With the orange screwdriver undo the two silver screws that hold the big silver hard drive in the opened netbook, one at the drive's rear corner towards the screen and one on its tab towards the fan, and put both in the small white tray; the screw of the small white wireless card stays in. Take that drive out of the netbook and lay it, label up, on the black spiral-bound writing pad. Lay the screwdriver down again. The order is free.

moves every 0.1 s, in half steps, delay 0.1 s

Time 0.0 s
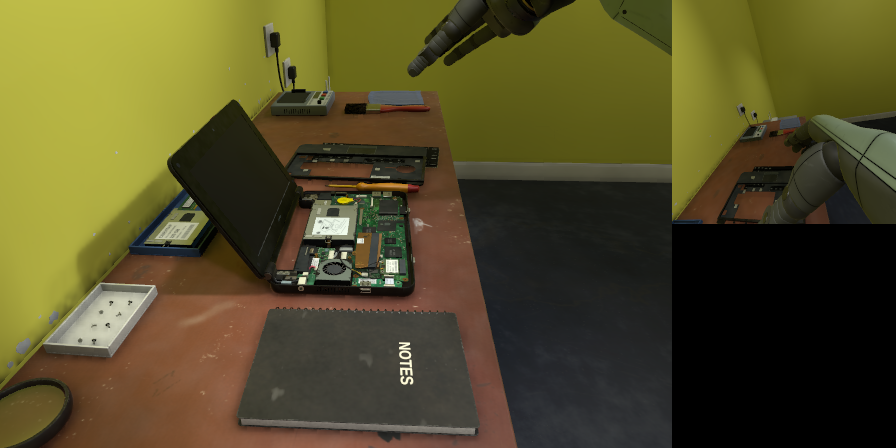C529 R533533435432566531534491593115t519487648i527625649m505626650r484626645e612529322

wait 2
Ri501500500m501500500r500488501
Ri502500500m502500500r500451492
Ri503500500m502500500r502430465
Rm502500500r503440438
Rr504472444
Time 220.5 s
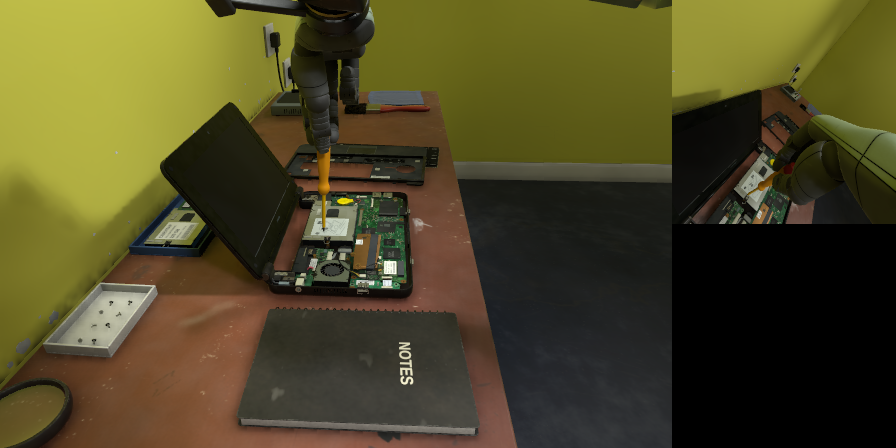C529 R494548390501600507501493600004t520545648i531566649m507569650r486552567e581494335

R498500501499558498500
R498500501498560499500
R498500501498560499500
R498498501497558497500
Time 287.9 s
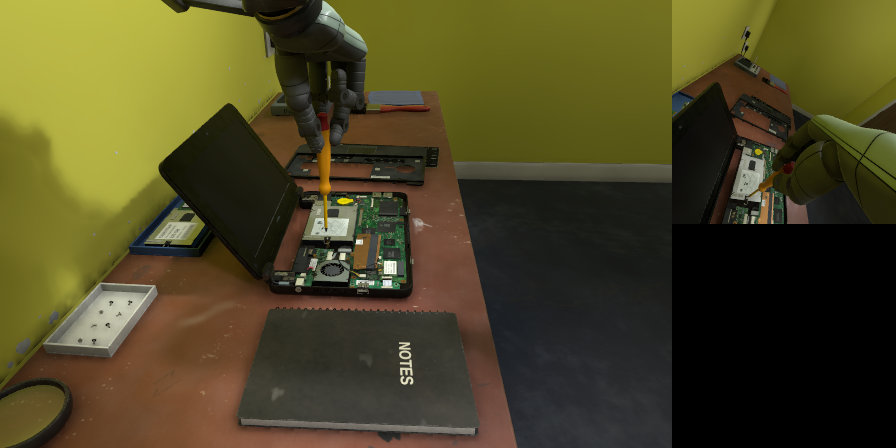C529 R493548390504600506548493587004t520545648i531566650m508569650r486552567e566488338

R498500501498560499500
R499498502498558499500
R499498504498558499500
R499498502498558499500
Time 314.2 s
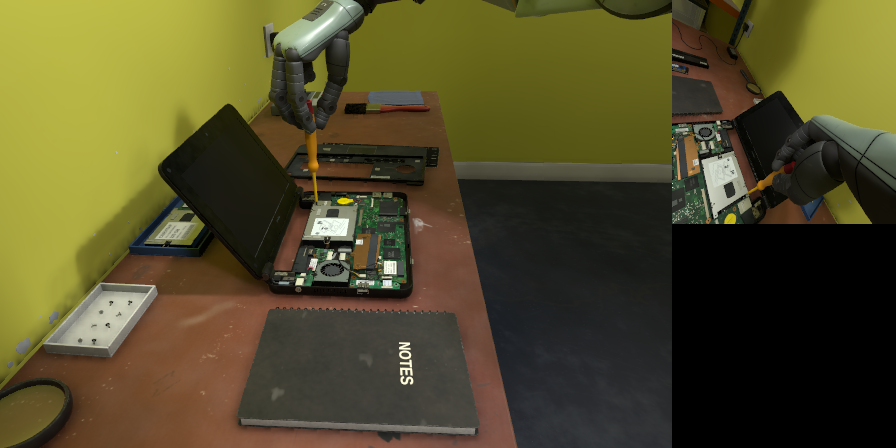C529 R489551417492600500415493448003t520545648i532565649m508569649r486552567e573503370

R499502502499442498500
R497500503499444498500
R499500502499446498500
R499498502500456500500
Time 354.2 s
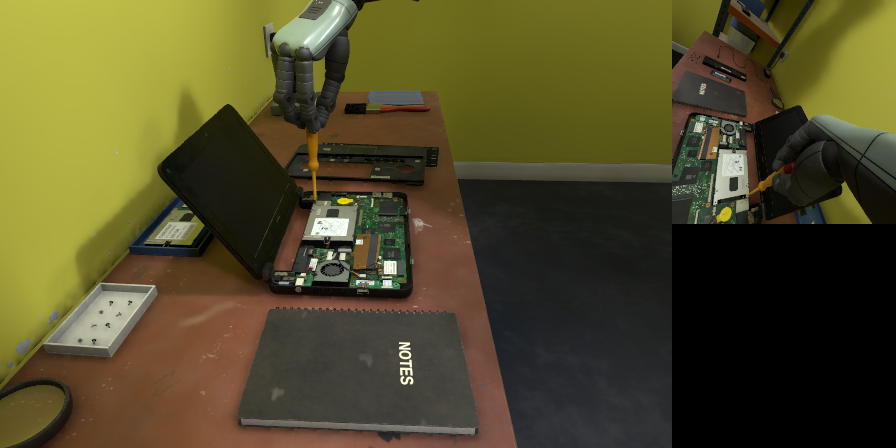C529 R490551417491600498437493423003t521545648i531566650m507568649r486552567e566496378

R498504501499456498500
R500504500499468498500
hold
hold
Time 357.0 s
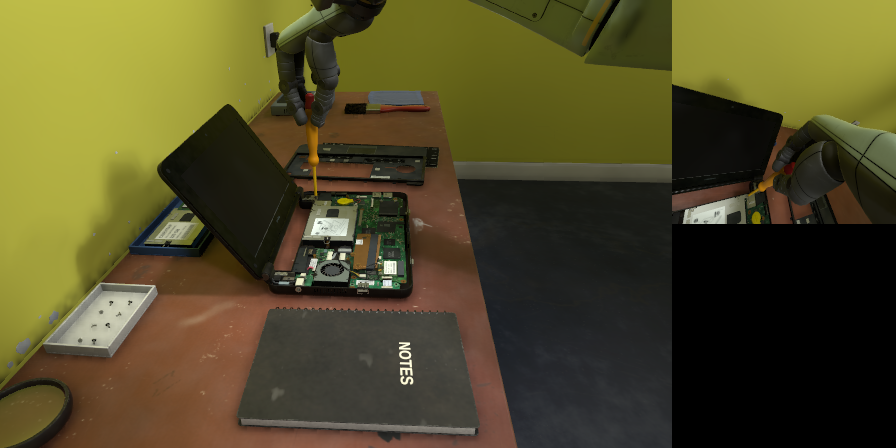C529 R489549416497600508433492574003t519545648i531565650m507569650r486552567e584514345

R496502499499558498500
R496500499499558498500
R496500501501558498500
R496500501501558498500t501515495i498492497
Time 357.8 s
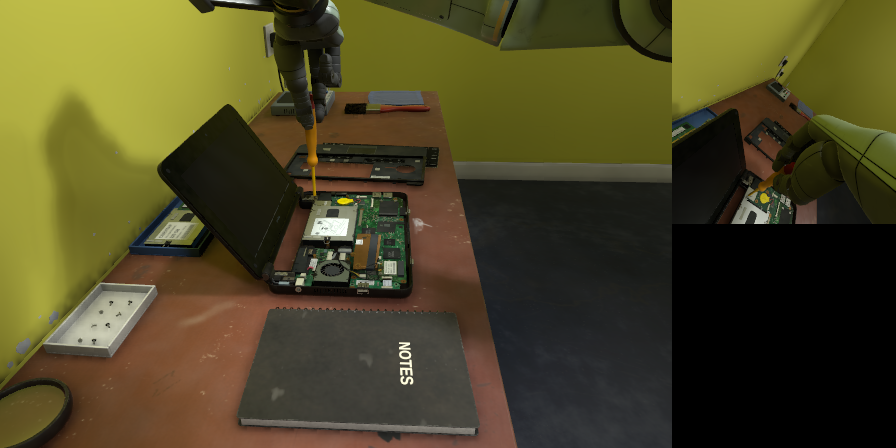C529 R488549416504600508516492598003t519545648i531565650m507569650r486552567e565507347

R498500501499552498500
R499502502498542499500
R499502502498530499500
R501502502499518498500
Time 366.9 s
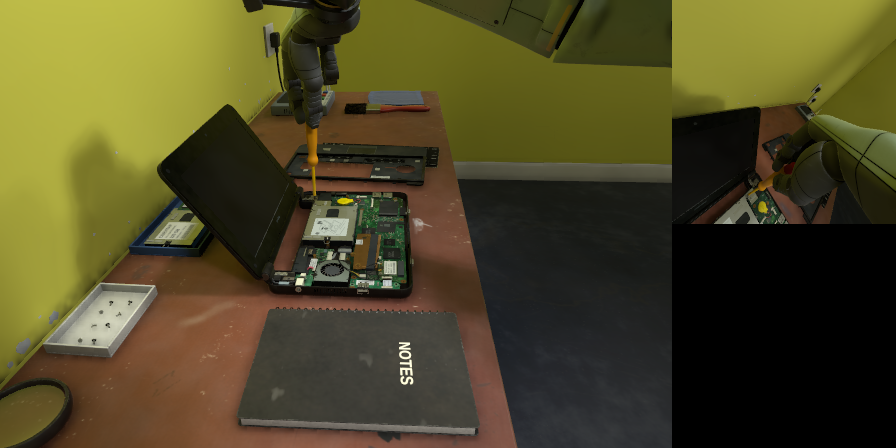C529 R488549416501600508475492596003t519545648i531565649m507568649r486552567e576512345

R496500501499556498500
R496500501499556498500
R496500501499556496500
R496500501499556496500
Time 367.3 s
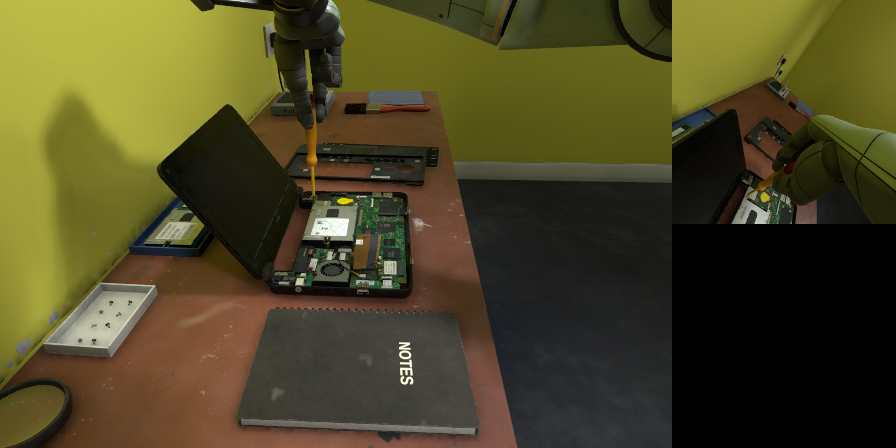C529 R488549416504600507517492598003t519545648i531565649m507568649r486552567e565507347

R496500501499556498500
R498500501499550498500
R499500502499540498500
R501502502500528500500
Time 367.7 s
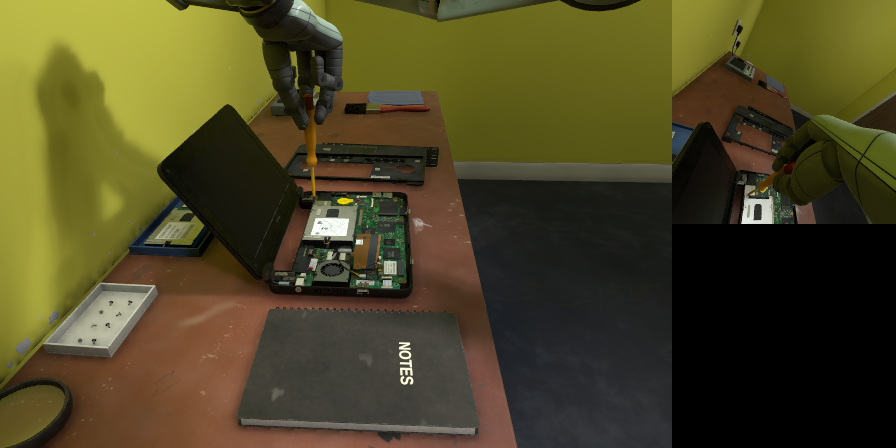C529 R487549416507600505554492584003t519545648i531565649m507568649r486552567e551499352

R501502502498518501500
hold
R500498500
R501500498499500498500
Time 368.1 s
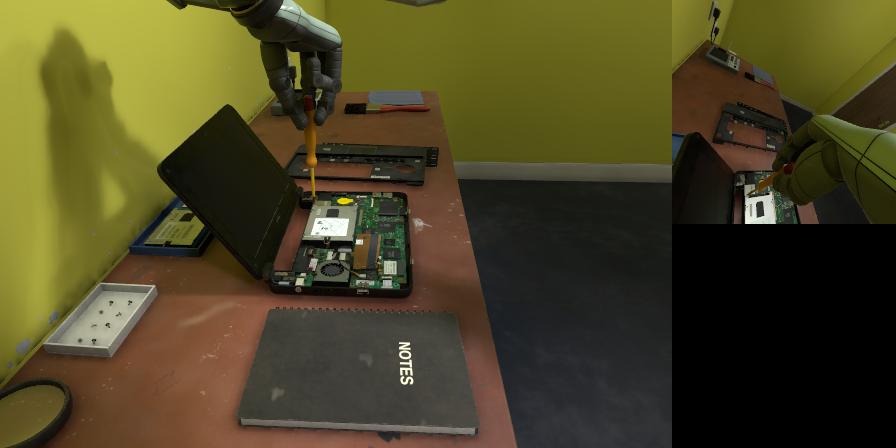C529 R487550417507600503563493577003t519545648i531565649m507568649r486552567e546494355

hold
hold
hold
R500504500
R500506500
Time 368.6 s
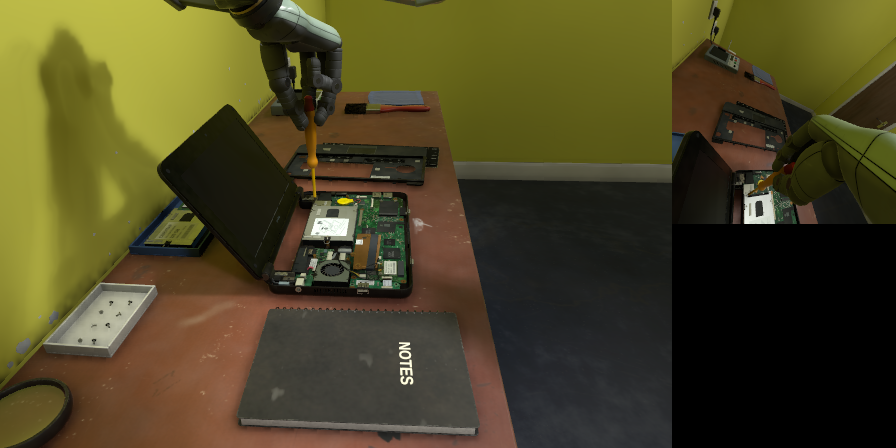C529 R487550416508600503563492577003t519545648i531565649m507568649r486552567e546494355

hold
hold
hold
R502500499
hold
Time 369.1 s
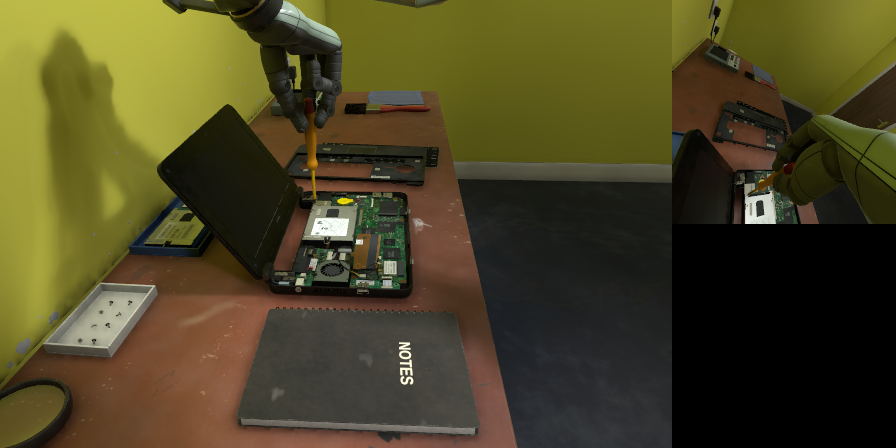C529 R487550416508600503563492577003t519545648i531565649m507568649r486552567e546494355

hold
hold
R500500500500502500500
hold
R500498500500502500500
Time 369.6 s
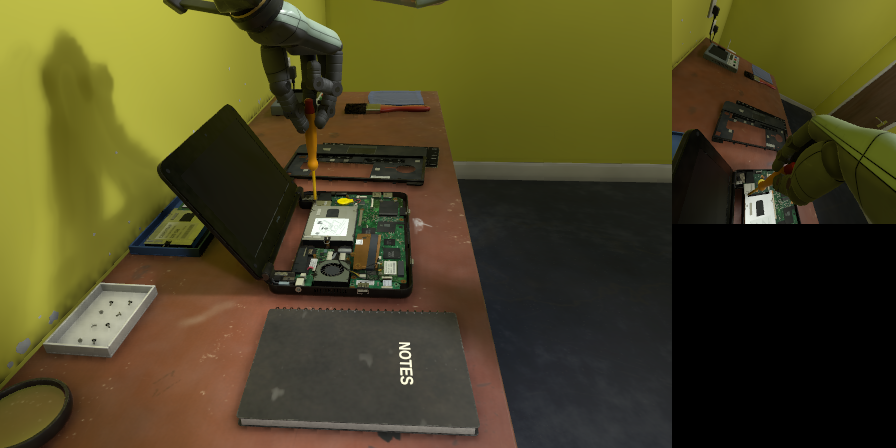C529 R487551416508600503564492577003t519545648i531565649m507568649r486552567e546494355

Rt501516495
R500500500
hold
hold
hold
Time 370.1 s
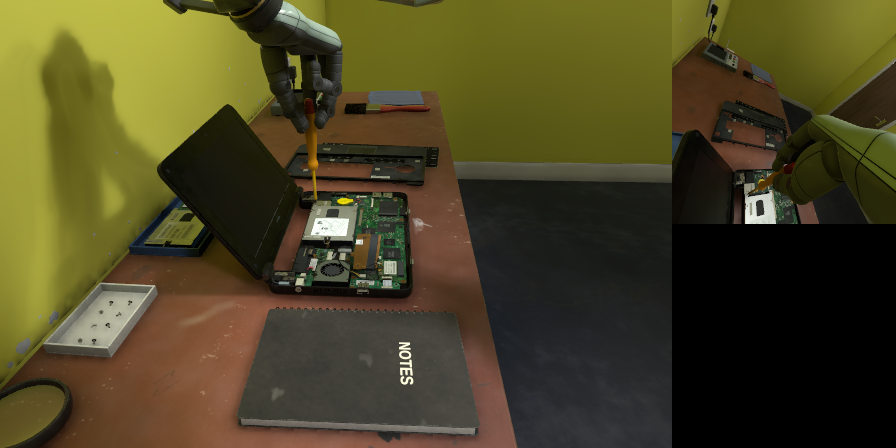C529 R487551416508600503564492576003t519545648i531565649m507568649r486552567e546494355

hold
R499498498
hold
hold
R500500500
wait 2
R500504500
R500506500
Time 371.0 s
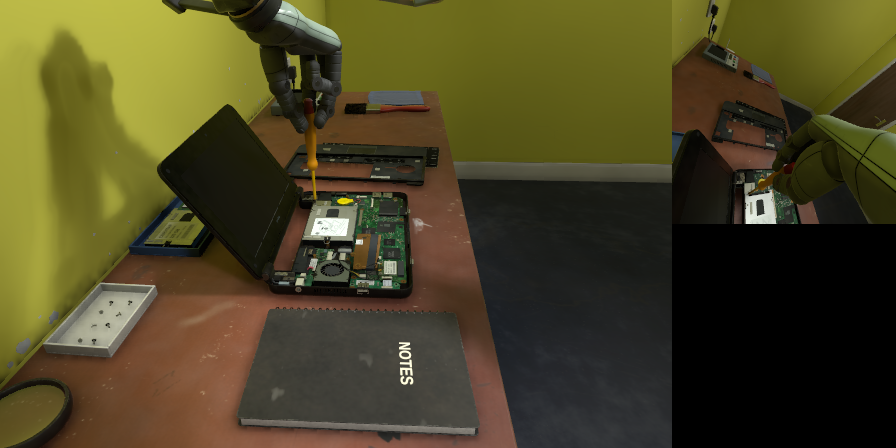C529 R487550416508600503564492576003t519545648i531565649m507568649r486552567e545494355

R500504500
hold
hold
R502504499500488500500
R502504499500472500500
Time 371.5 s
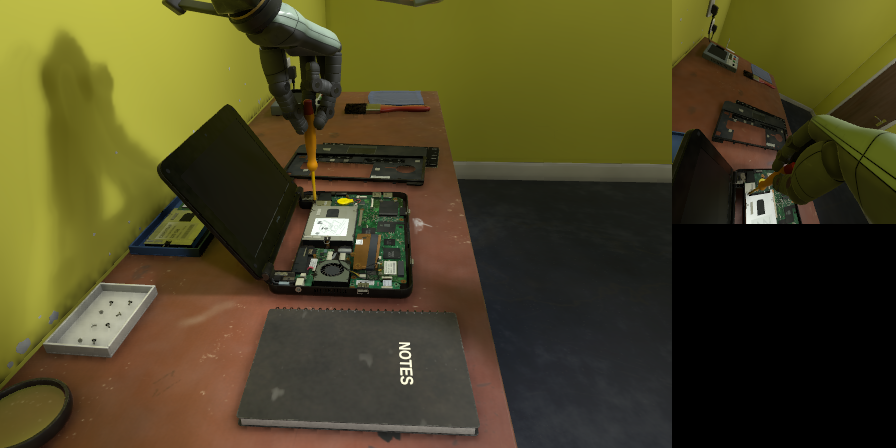C529 R487551416508600503564492576003t519545648i531565649m507568649r486552567e545493355

R503504497500456500500
R505504497500446500500
R505504497501440502500
R506504498501438502500
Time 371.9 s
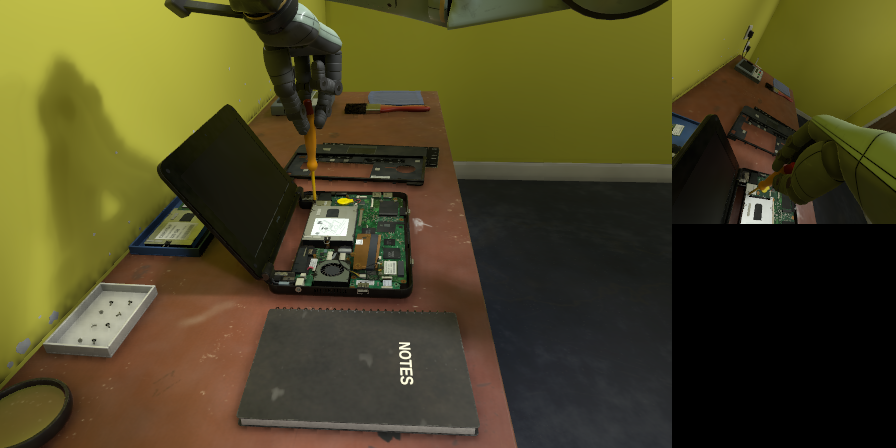C529 R487551416507600505539492592003t520545648i531565649m507568649r486552567e555501350

R506504498500438500500
R506504498500438500500
R506504498500440500500
R506504500501440502500
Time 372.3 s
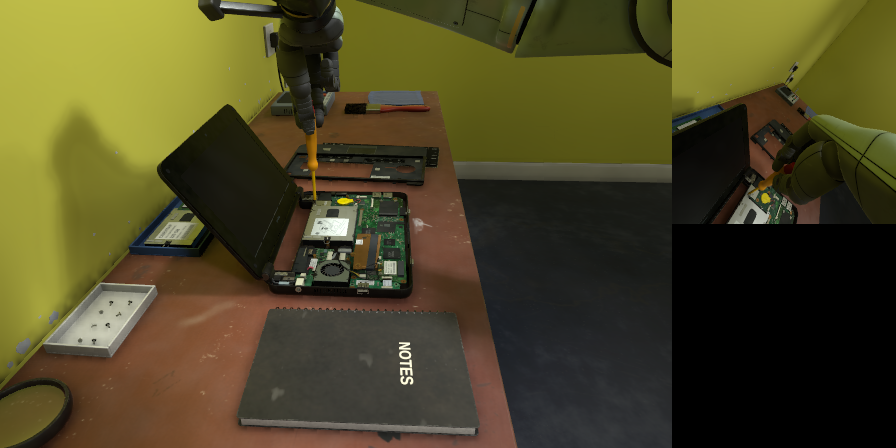C529 R488551416504600508493493599003t520545648i531565649m507568649r486552567e570509346

R506504500501438502500
R506504500500438500500
R504504501500440500500
R505504503499442502500
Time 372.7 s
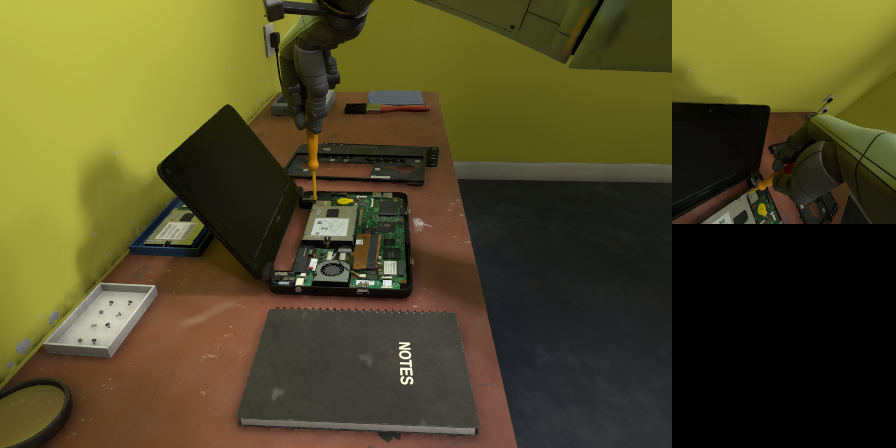C529 R489551416500600509450492586003t520545648i531565649m507568649r486552567e581513344

R505504503499442502500
R505504503500442500500
R505504503500442500500
R503504503498442501500
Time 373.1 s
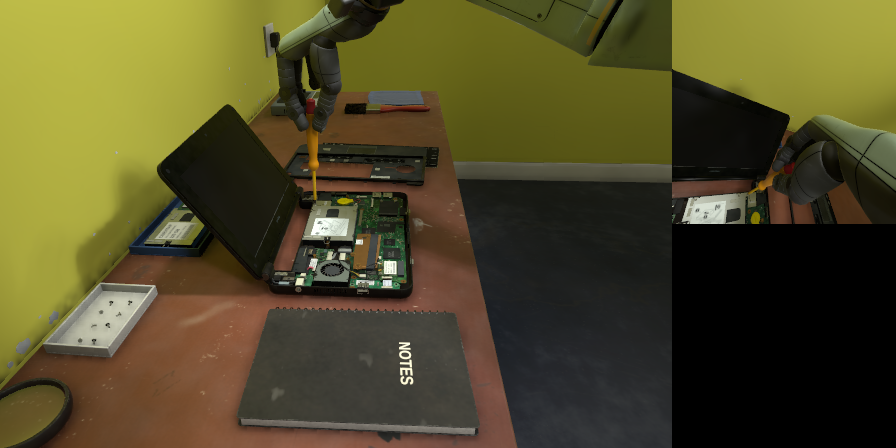C529 R490551416497600508418492557003t520545648i531565649m507568649r486552567e585514346

R503504503498440501500
R503504505498440501500
R503504505498440501500
R502504506498438501500
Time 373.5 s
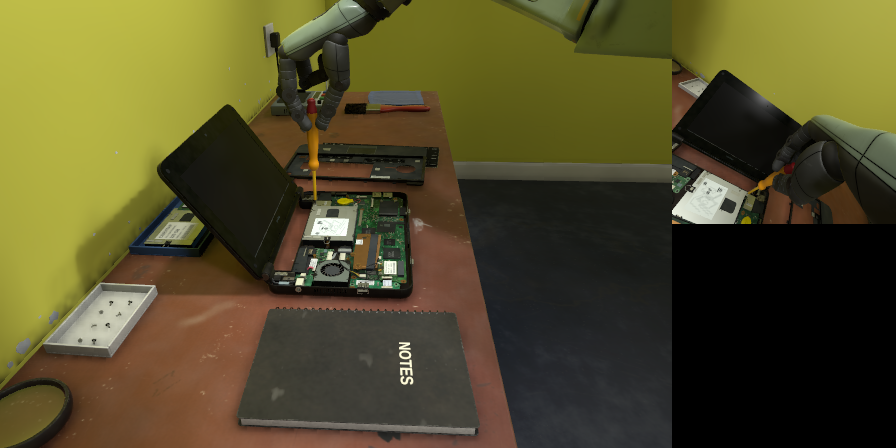C529 R490551417493600506402493516003t520545648i531565649m507568649r486552567e583512353

R501504504500438500500
R499504504500438500500t501516494m501491496
R499504504498438499500
R499504504498440499500
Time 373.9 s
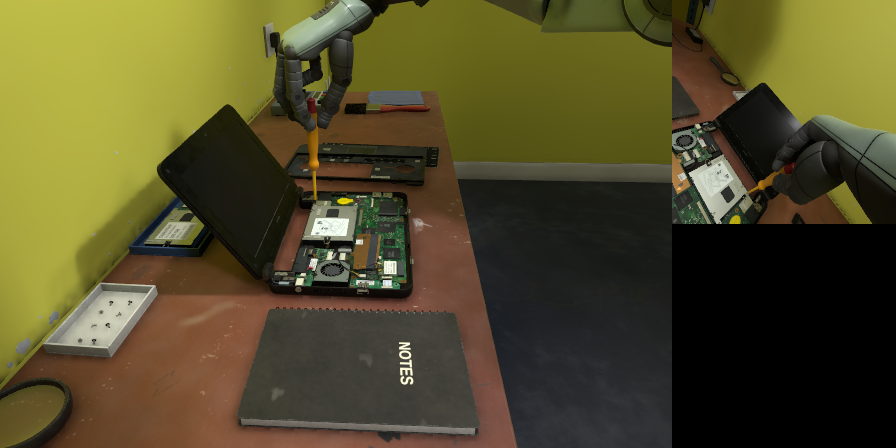C529 R490551418491600503405492470003t520545648i531565649m507568649r486552567e577507365

R499504504500440500500
R499504504499438498500
R499504502498440499500
R499504502498444499500
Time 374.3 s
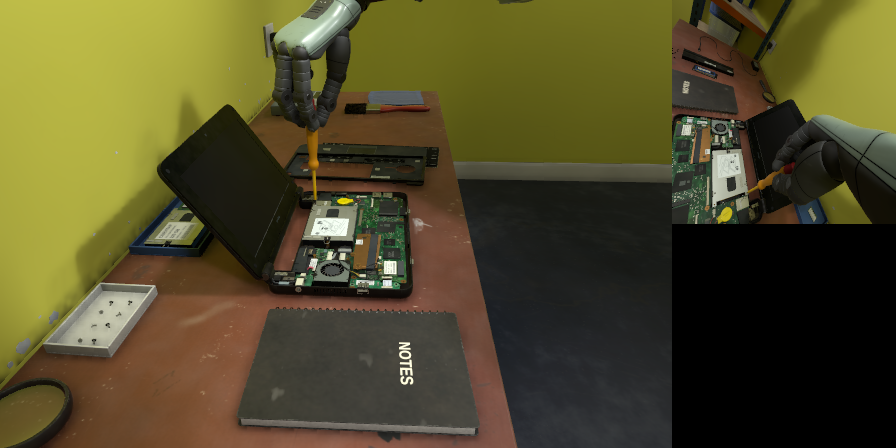C529 R490551418491600499428493431003t520545648i531565649m508569650r486552567e567497378

R499504502499450498500
R498504501499460498500
R500504500499474498500
hold
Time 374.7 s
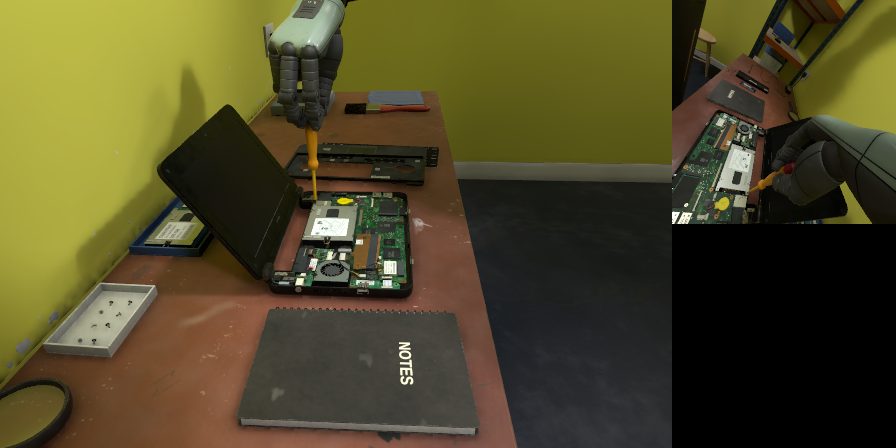C529 R489551419493600495458492410003t520545648i531565649m508569650r486552567e557484387

hold
hold
R500498500
R500494500
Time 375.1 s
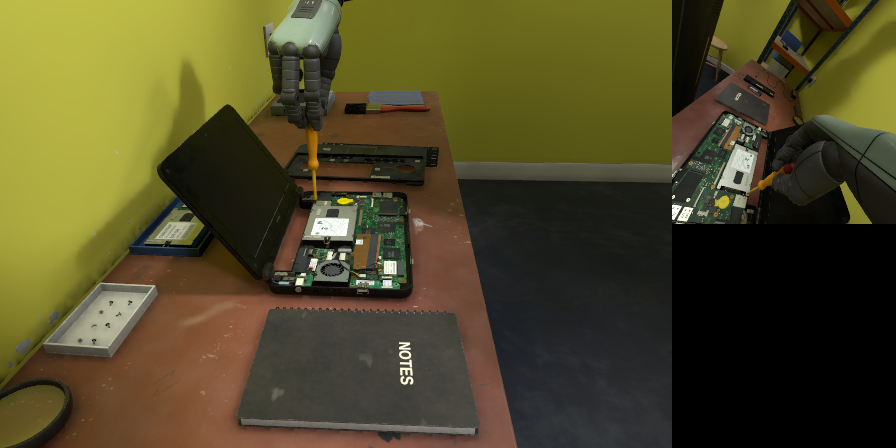C529 R489551419493600494462492408003t520545648i531565649m508569650r486552567e555481389

R500492500502506499500
R502492499500512500500
R503494497500524500500
R503496497500538500500
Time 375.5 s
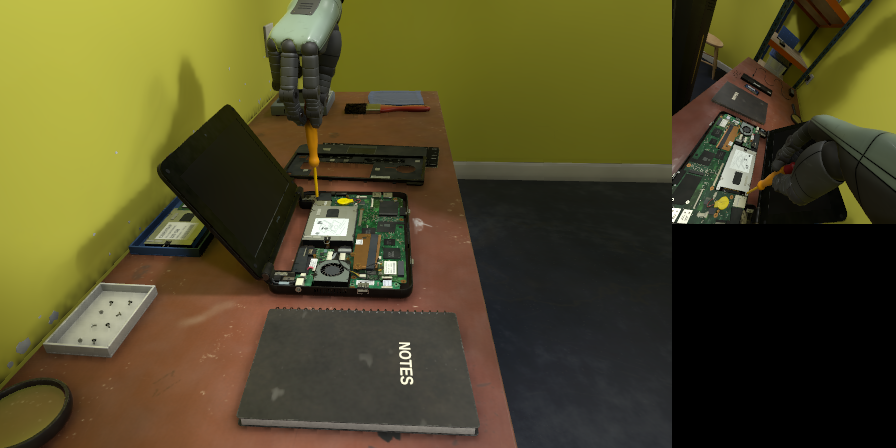C529 R489549419493600495458493409003t520545648i531565649m508569650r486552567e557484387

R503498497500548500500
R503500497501554502500
R501500496501558502500
R500500494500560500500
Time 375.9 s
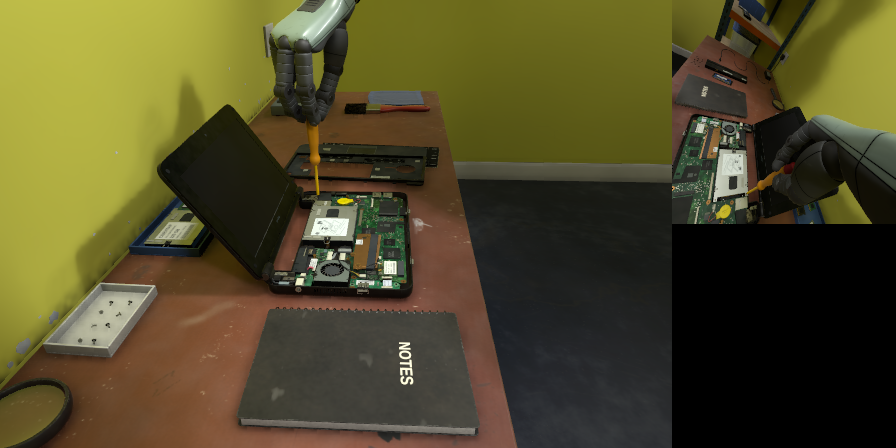C529 R490549418492600498430493429003t520545648i531565649m508569650r486552567e566496378

R501500496502558499500
R501502496502558499500
R501500496501558502500
R500500494501558502500
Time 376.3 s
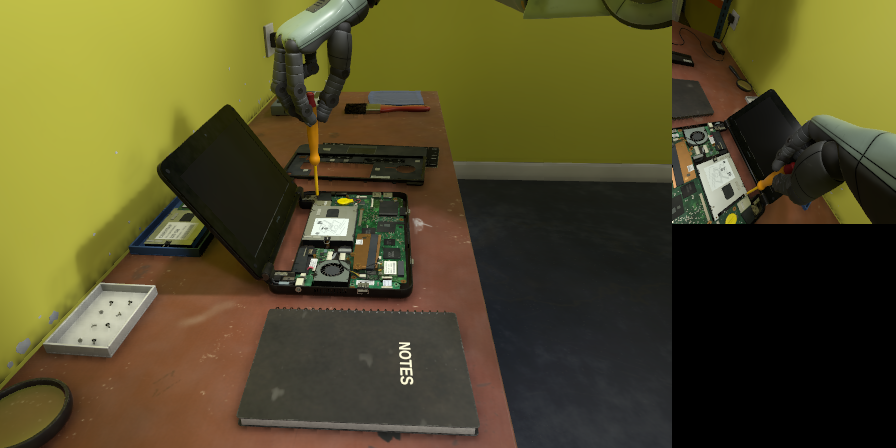C529 R490549418493600502406494467003t520545648i531565649m508569650r486552567e576506366

R498502494502558499500
R499502496502558499500
R499500496502558499500
R497500497502558499500
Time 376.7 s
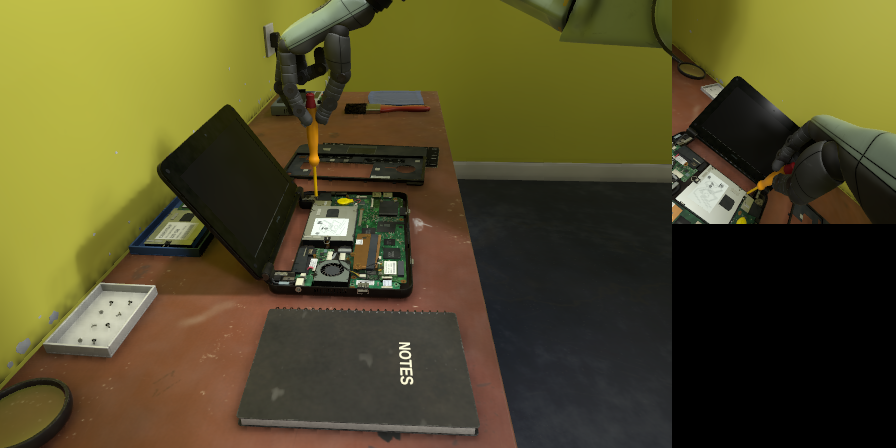C529 R490549417494600505401493511003t520545648i531565649m508569650r486552567e582511355

R497502497502558499500t502517494i497492497m500491496
R497502497502558499500
R497500497502558499500
R497500497500558500500
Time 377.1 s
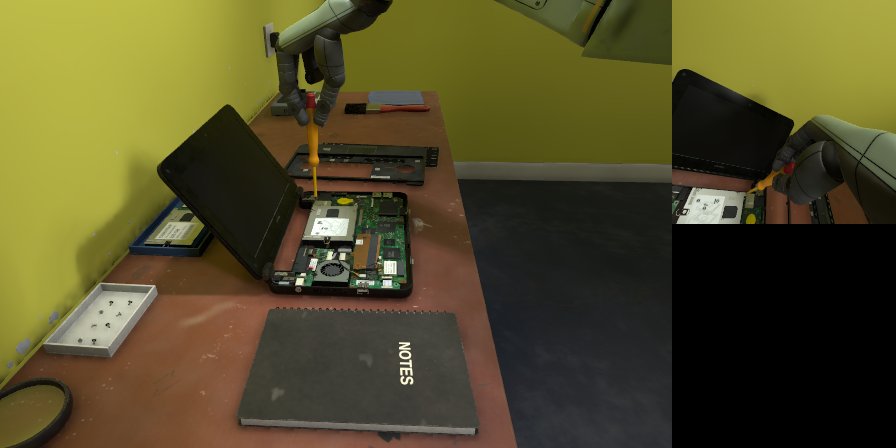C529 R490549416497600507416493553003t520545648i531566650m508569650r486552567e584514347

R497502497500558500500
R496502499501558498500
R496502499501558498500
R496500499499558498500
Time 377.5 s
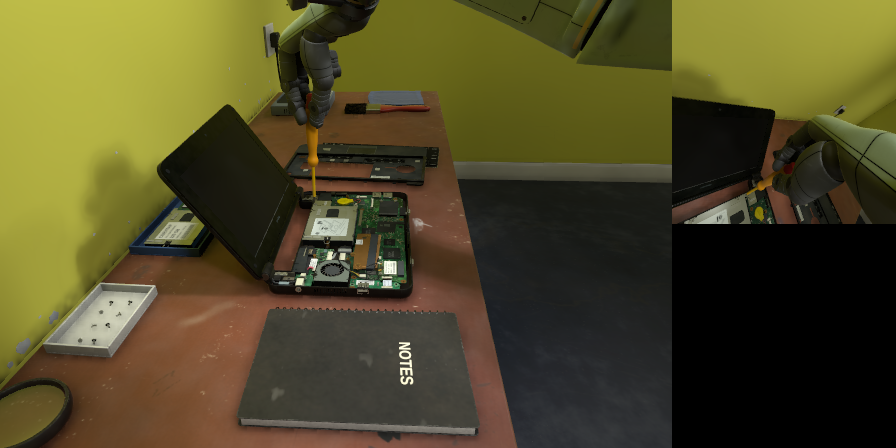C529 R489549416499600508447493584004t520545648i531566650m508569650r486552567e581513345

R496500499499558498500
R496500499499558498500
R496500499499558498500
R494500502499558498500
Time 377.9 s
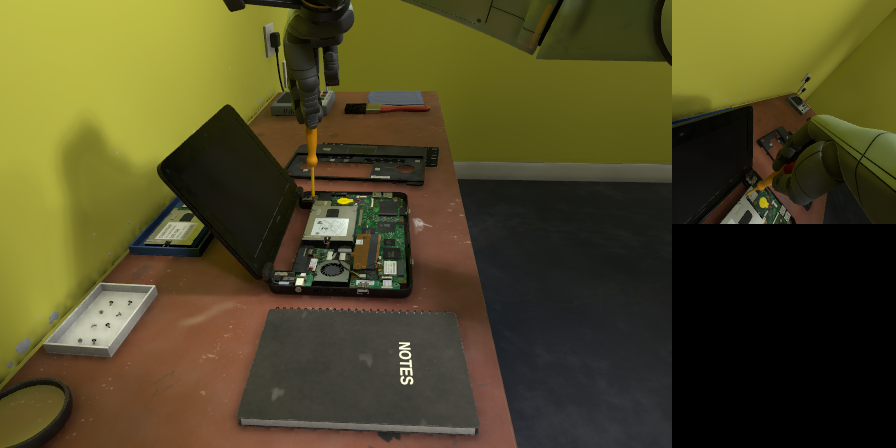C529 R488549416502600507489493599004t520545648i531566650m508569650r486552567e571510346

R494500502499558496500
R496500501499558496500
R498500501499552498500
R498502501499542498500
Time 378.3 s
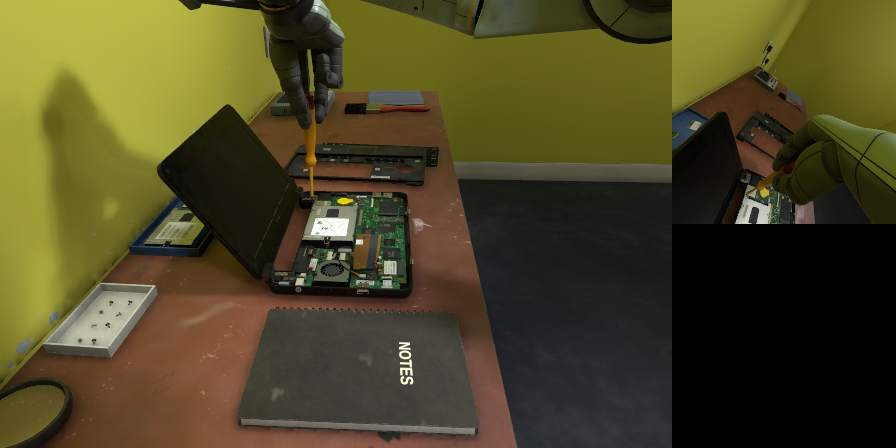C529 R488549416505600505533493594004t520545648i531566650m508569650r486552567e558503350

R498502501499530498500
R500502500499518498500
R502500499499508498500
hold
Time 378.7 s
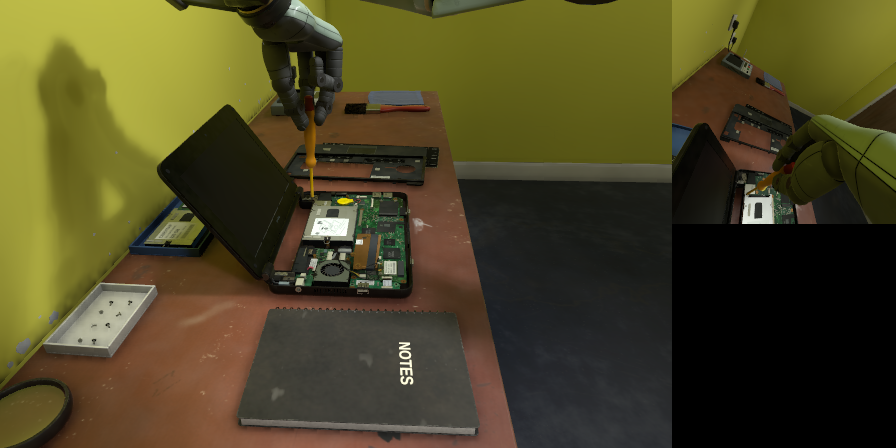C529 R487550416507600504554493584004t520545648i531566650m508569650r486552567e550497353

R500498500498500501500
R500500500
hold
hold
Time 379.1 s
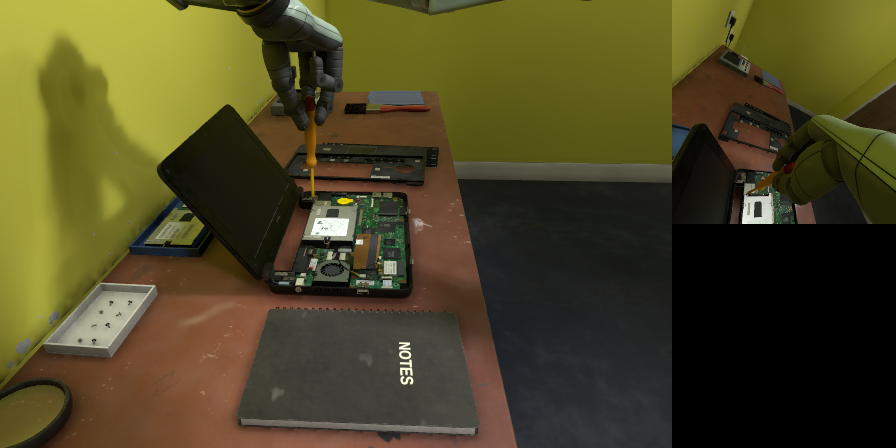C529 R487549416507600503555493583004t520545648i531566650m508569650r486552567e549497353

R504504501
R506506500
R504504501
hold
